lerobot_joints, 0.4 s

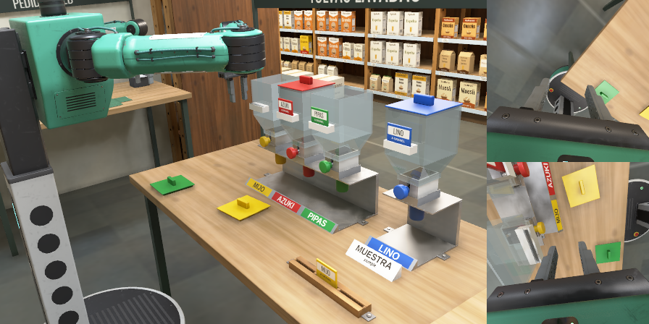R joints 89 46 -88 112 89 -91 -24, 536 -196 355, 1 0 -100, -100 1 -1, 35. L joints 73 77 -70 129 89 -96 -101, 424 360 361, 0 1 -100, 46 -89 -1, 60. Torso joints 741. Base. Camera -245 -1495 710, 48 80 -36, 84 -54 -8
{"right_j1.pos": 88.8, "right_j2.pos": 46.4, "right_j3.pos": -87.8, "right_j4.pos": 112.3, "right_j5.pos": 89.0, "right_j6.pos": -91.4, "right_j7.pos": -23.6, "right_grip.pos": 32, "left_j1.pos": 73.2, "left_j2.pos": 76.9, "left_j3.pos": -69.7, "left_j4.pos": 129.4, "left_j5.pos": 89.1, "left_j6.pos": -95.6, "left_j7.pos": -101.1, "left_grip.pos": 54, "t1.pos": 740.5, "forward.pos": 0.0, "left.pos": 0.0, "turn_left.pos": 0.0}

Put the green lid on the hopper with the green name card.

{"right_j1.pos": 83.3, "right_j2.pos": 39.8, "right_j3.pos": -92.4, "right_j4.pos": 116.8, "right_j5.pos": 81.9, "right_j6.pos": -86.2, "right_j7.pos": -12.2, "right_grip.pos": 32, "left_j1.pos": 73.3, "left_j2.pos": 76.9, "left_j3.pos": -69.7, "left_j4.pos": 129.4, "left_j5.pos": 89.2, "left_j6.pos": -95.6, "left_j7.pos": -101.1, "left_grip.pos": 54, "t1.pos": 739.8, "forward.pos": 0.1, "left.pos": 0.0, "turn_left.pos": 0.0}
